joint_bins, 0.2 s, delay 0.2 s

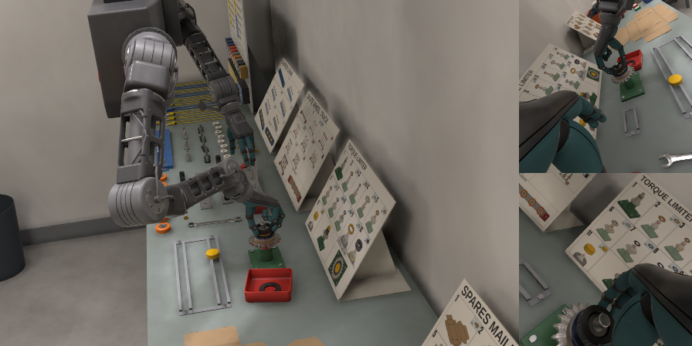R joints -20 45 -43 126 -14 -53 51, 279 -148 114, 1 -1 -100, 96 27 0, 38, tips 11 18 124, 25 74 125, 5 69 124, -10 43 56. L joints 68 76 -121 135 39 -23 7, 262 176 198, 1 0 -100, -34 94 -1, 96, tips 15 12 123, 23 -106 124, 6 -107 126, -10 -40 66. Torso joints 614. Camera 85 -1766 1024, 11 90 -41, 98 -16 -9

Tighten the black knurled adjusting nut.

128 128 128 128 128 128 128 93 118 113 131 130 138 130 128 133 129 128 128 128 128 128 128 128 128 128 128 255 128 128 128 128 128 128 128 128 128 128 128 128 128
